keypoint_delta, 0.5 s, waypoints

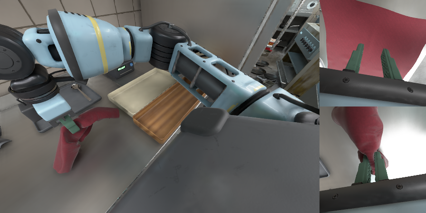R -251 281 191, -1 100 -1, 76 0 -64, 9. L -491 280 -82, 0 100 0, 76 0 -66, 35. Base. Head -49 46. Camera 404, 0 72 70, 100 0 0

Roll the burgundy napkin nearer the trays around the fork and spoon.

R502503503503500497497500503 L500500500501499500501500500 B500500500
